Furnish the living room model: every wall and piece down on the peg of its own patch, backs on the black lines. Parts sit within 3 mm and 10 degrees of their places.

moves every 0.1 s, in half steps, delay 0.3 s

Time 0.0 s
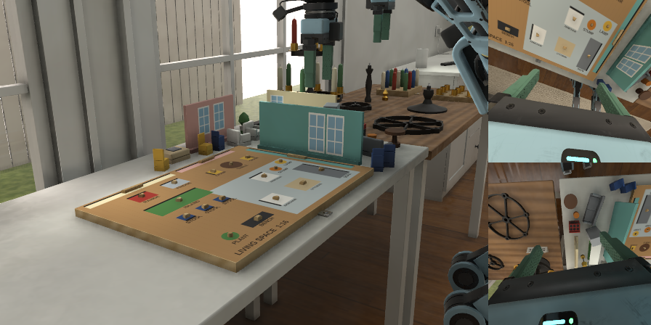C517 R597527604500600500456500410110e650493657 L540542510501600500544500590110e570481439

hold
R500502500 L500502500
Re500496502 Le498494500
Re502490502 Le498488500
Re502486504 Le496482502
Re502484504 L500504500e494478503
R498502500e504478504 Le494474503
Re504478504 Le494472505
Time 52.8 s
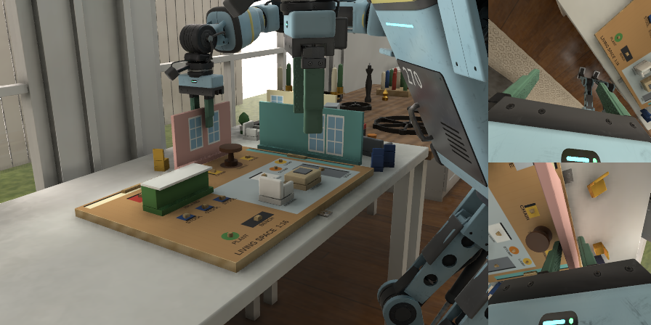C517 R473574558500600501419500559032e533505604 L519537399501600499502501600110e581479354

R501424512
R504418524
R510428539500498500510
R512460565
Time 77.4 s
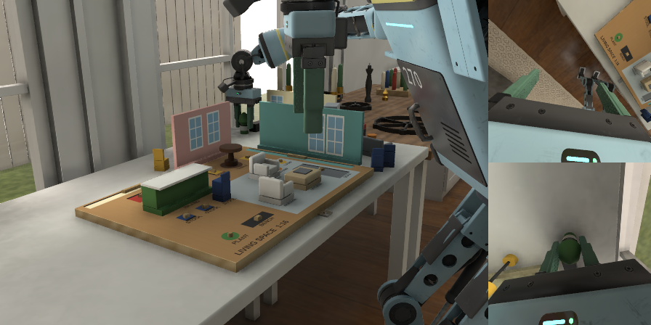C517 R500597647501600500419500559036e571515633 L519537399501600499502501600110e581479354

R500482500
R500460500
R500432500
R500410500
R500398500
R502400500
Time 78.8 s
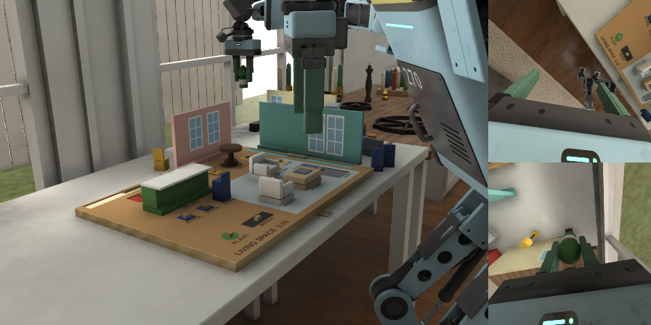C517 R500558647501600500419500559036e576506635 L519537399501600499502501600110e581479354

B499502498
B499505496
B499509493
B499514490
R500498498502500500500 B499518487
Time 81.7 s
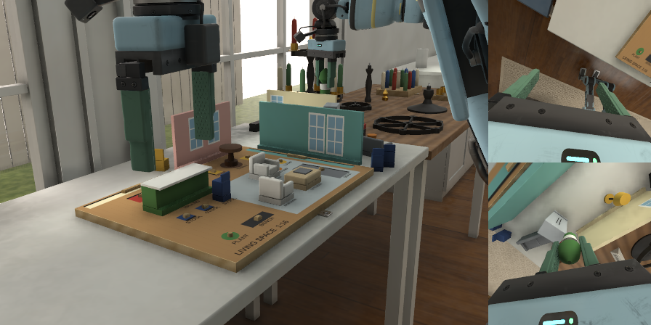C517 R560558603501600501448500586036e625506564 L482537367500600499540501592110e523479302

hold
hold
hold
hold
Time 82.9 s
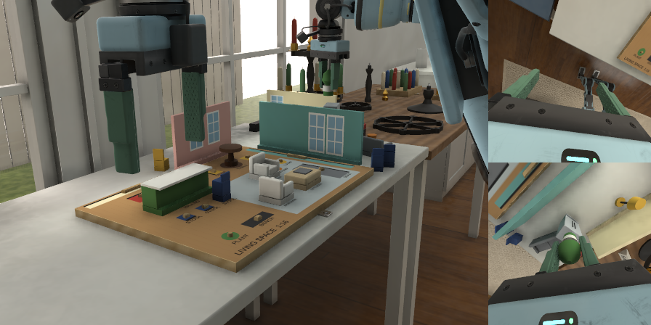C517 R559558591501600501448500586036e628506558 L479537366500600499542501591110e518479300

R454504402498492498500e470488505
R454508402498492498500
R454512402498492500500
R456518402500492500500
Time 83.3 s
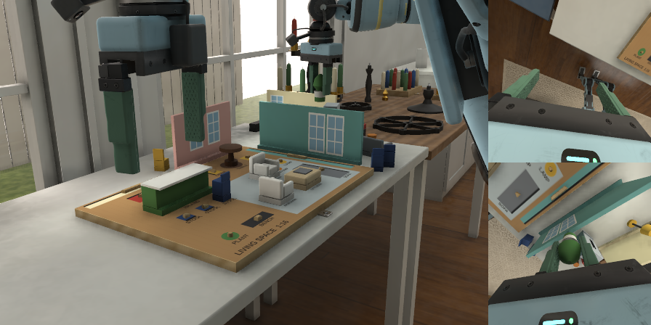C517 R550558570501600501444500583036e626506558 L479537366500600499542501591110e518479300

R455518404500492500500
R455518404498494500500e442494498
R455520404498494500500e435494494
R457520404500492500500e431494491
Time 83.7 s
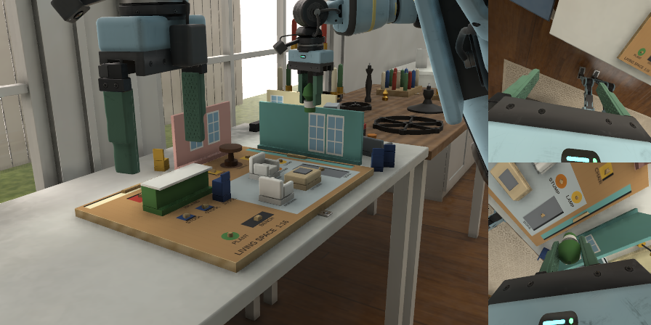C517 R540561549502600501439500579036e617505559 L479537366500600499542501591110e518479300

R456518402500492500500e422498485
R455518404498492502500e420498480
R455520404498492500500e415500474
R455518404500492500500e413500468
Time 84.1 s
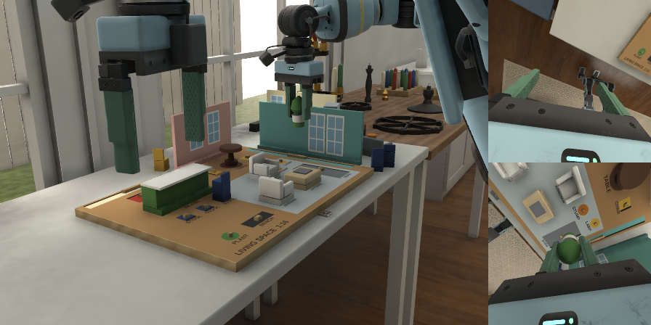C517 R530565528502600501435501576036e602504557 L479537366500600499542501591110e518479300

R457520404500494500500e412506462
R457518404498494502500e418504458
R455516404498492502500
R455518404500492500500
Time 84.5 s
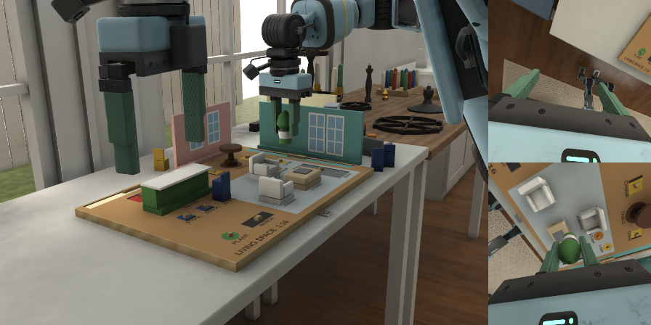C517 R521570507502600501430501572036e584503552 L479538366500600499542501591110e518479300

R455520404500492500500
R455522404498492500500
R457524406498494500500
R459528406500494502500
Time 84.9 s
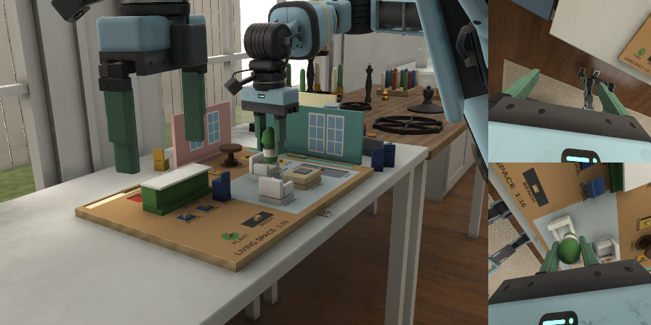C517 R511573486502600500427501568036e566505541 L479537366500600499542501591110e518479300

R457534406500492502500e440518421
R457538408500492500500
R459536411498494500500
R464532423498494502500
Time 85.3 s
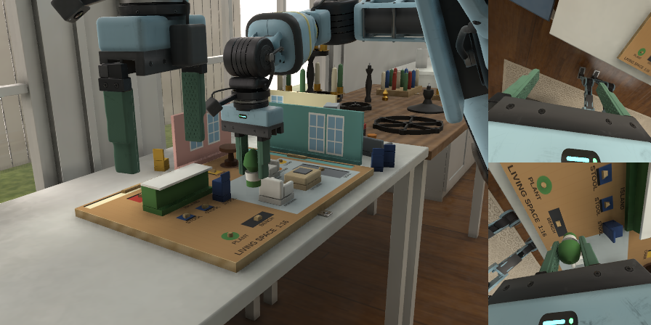C517 R502579466502600500423501564036e551509526 L479537366500600499542501591110e518479300

R470526441500494502500
R480520460
R490512475
hold
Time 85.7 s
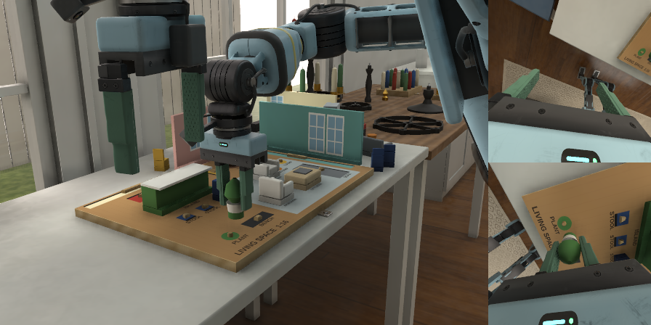C517 R493587448501600500420501560036e541514508 L479537366500600499542501591110e518479300

R500502498
R500500500
hold
hold
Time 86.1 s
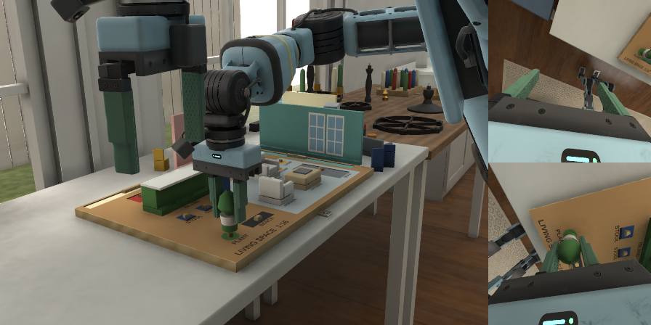C517 R491589443501600500420501559036e538517501 L479537366500600499542501591110e518479300

R500502500
R500504500498498500500
R500506500
R500508502
R500512502
R500514500
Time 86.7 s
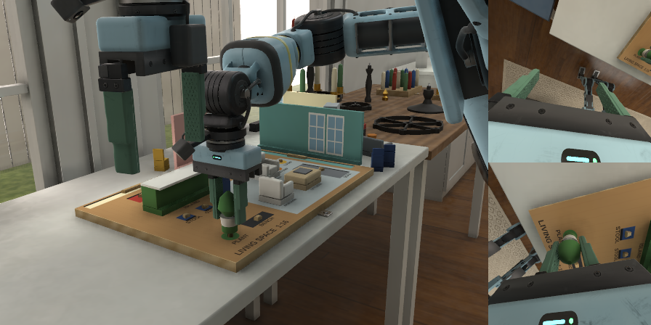C517 R491590443501600499419501559036e538517501 L479537366500600499542501591110e518479300

R500510500
R500508500
hold
hold
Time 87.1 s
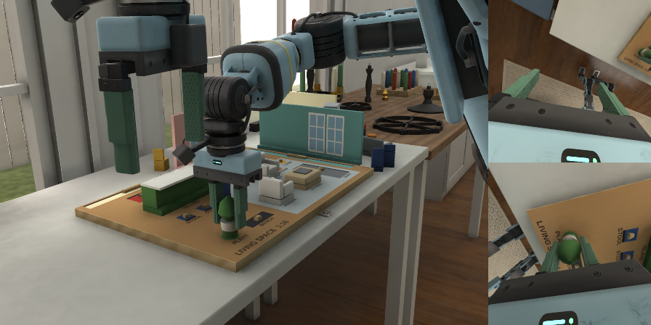C517 R491592443501600499419502559036e538519501 L479537366500600499542501591110e518479300

R500502500500500500516
hold
hold
hold
hold
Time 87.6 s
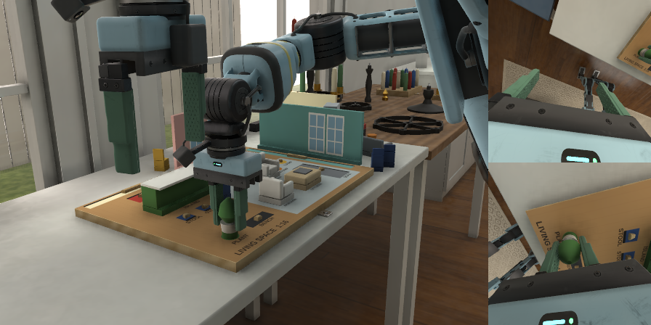C517 R491593443501600499419501559042e538519501 L479537366500600499542501591110e518479300

hold
R502484502
R505464506
R507436509
R511420513502498500500
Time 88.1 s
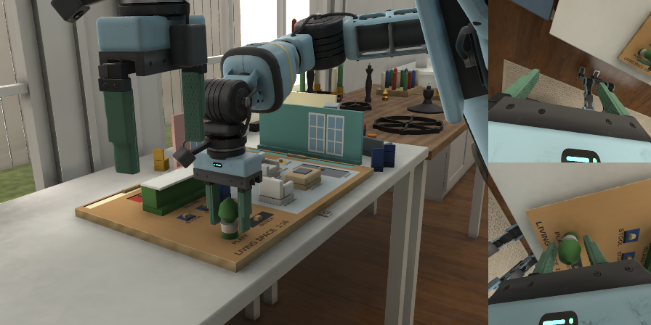C517 R492593443501600499419502559052e538519501 L479537366500600499542501591110e518479300

R527420528502496500500
R540432544500494500500
R556462561500492500500
R567494572500490500500e548484582
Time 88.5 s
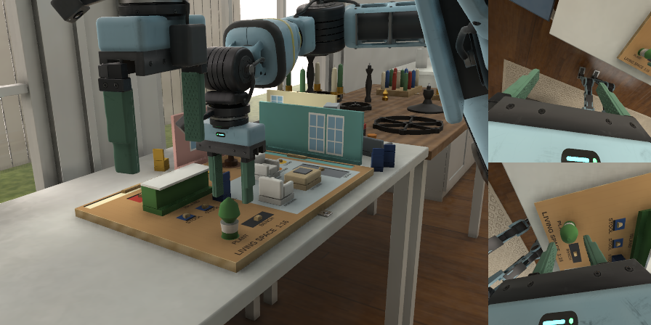C517 R494578446501600500418501558052e539512505 L479537366500600499542501591110e518479300

R574510577500490498500e556492585
R572510577500490498490
R572512577500490500500
R574512577500490500500
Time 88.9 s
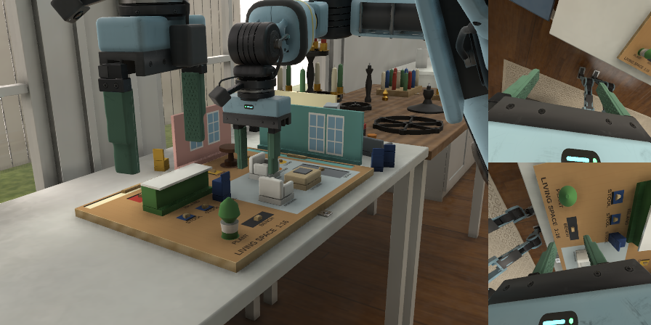C517 R506572459500600500415500553052e547506520 L479537366500600499542501591110e518479300

R574512577500490498500
R572512577502490498500e582500562
R572512577502490500500e590498558
R572510577500490500500e600502555
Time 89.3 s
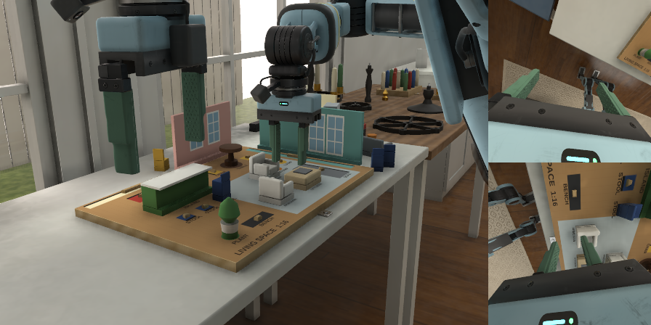C517 R522574476500600499411500546042e562506538 L479537366500600499542501591110e518479300

R572510577500490500500e607504550
R572510577500490500500
R572508576502490498500
R572510576502490498500
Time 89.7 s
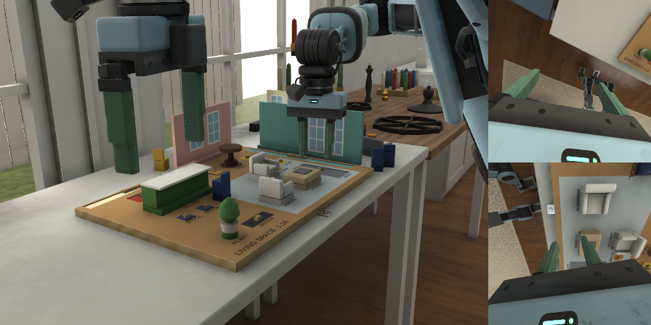C517 R537577493500600499408500539042e581507551 L479537366500600499542501591110e518479300

R574512577500490500500
R574512577500490500500
R572510577500490500500
R570510578502490500500
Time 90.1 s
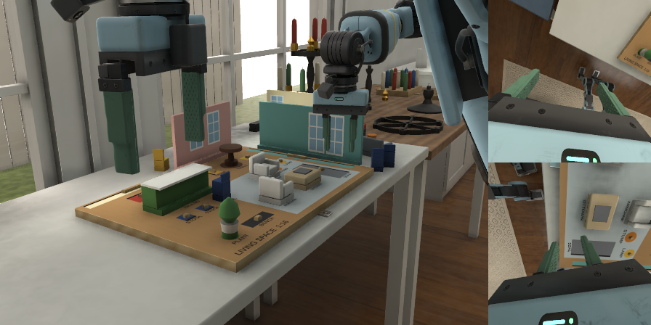C517 R553579509500600500405500532042e606509558 L479537366500600499542501591110e518479300

R572510577502490500500
R571510574502490498500
R560510565500490498500
R547510552500492500500
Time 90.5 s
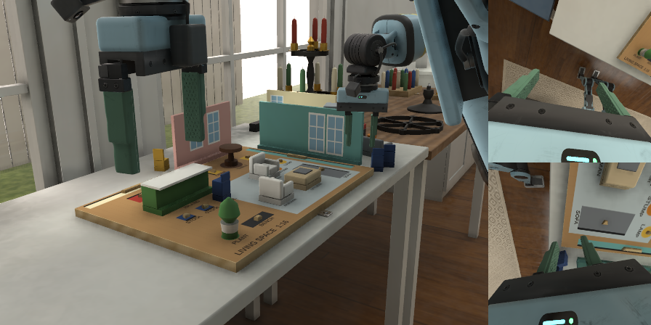C517 R569581526500600500403500525042e635512557 L479537366500600499542501591110e518479300

R532510535
R520506522502498500500
hold
hold
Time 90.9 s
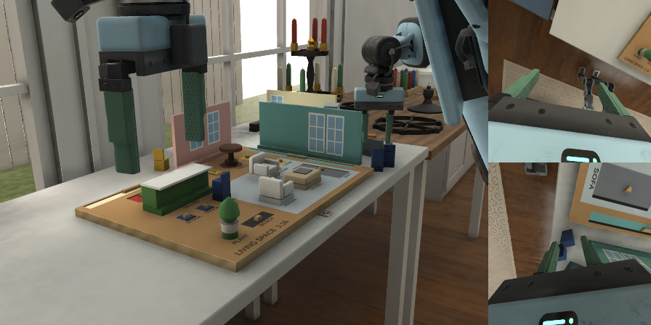C517 R581583539500600500402500519042e654513550 L479537366500600499542501591110e518479300

R498500500
hold
hold
hold
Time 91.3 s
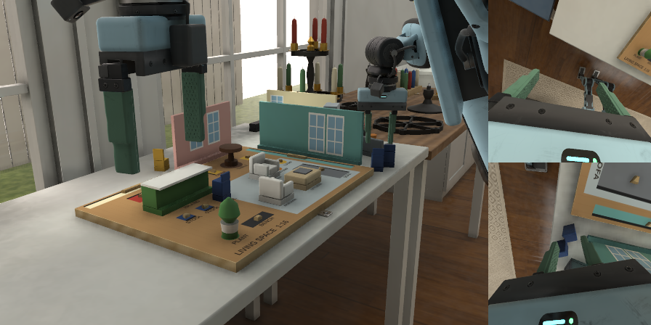C517 R582584541500600500402500518042e657513549 L479537366500600499542501591110e518479300

R500512500500498500500
R498524500
R498538500
R500548500
R500546500
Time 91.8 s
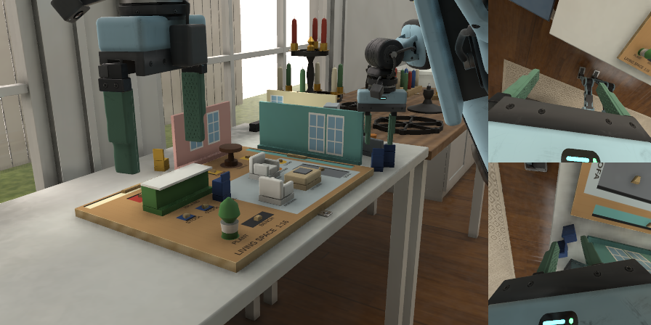C517 R582585541500600500402500517042e657513549 L479537366500600499542501591110e518479300

R500538500
R500526500
R500516500
R500508500
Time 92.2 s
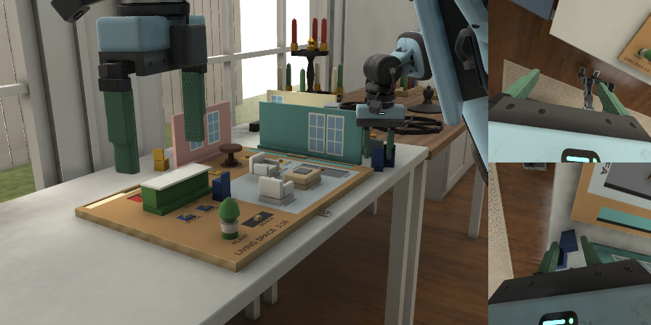C517 R582595541500600500402500517042e654514550 L479537366500600499542501591110e518479300

hold
hold
R500498500498500500479
hold
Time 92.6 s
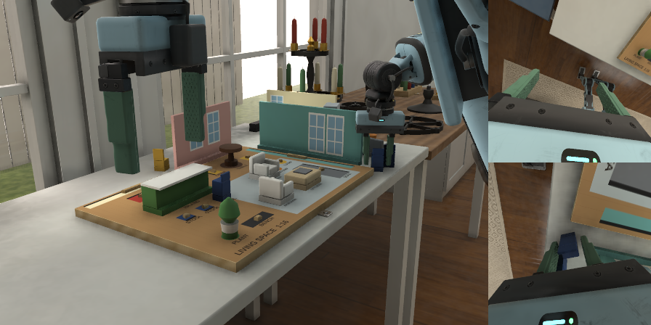C517 R582598541500600501401500517042e652514551 L479537366500600499542501591110e518479300

hold
hold
hold
hold
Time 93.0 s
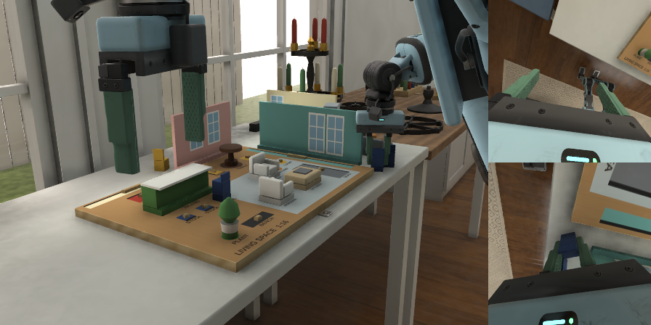C517 R582598541500600500402500517028e653514551 L479537366500600499542501591110e518479300

R498484498500498500490
R496462496
R491436495500498500500e512502495 Le500500498
R485420487500496498500e502502500
R459430472500488500500
R433454454500480498500
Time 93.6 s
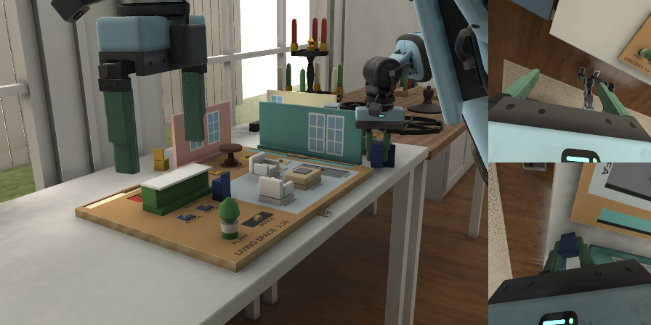C517 R582594541500600500401500516027e654513551 L479537366500600499542501591110e518479300

R414474444500476498500
R410486440500474500500
R410492438500474500500e372478524
R410494438500474500500
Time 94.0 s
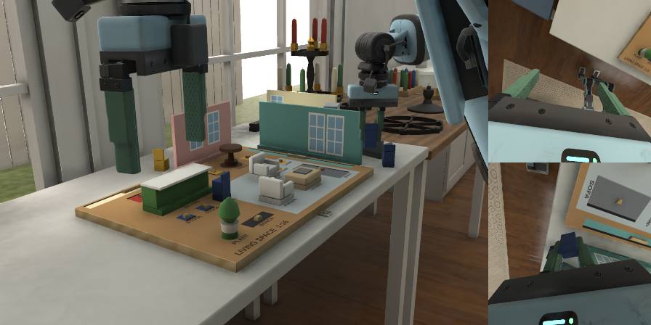C517 R573580535500600500400500508027e646513554 L480537366500600499542501591110e518479300

R408492439500474502500
R408492439498474502500
R408492439498474500500
R410492438498474500500e385488473
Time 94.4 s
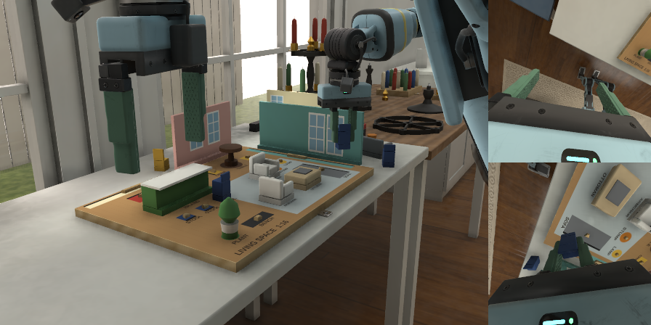C517 R554577522501600500401501489027e619508559 L480537366500600499542501591110e518479300

R408492439500474502500e392486466
R408492441500474502500e395490458
R410492438500474500500
R410492438500474500500
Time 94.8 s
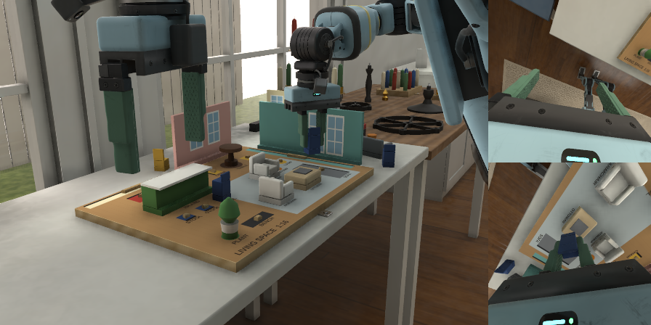C517 R534576508501600500405501470027e593506555 L479537366500600499542501591110e518479300

R408490439498474502500
R410494440498474500500
R410492440500476502500
R410494440500476502500
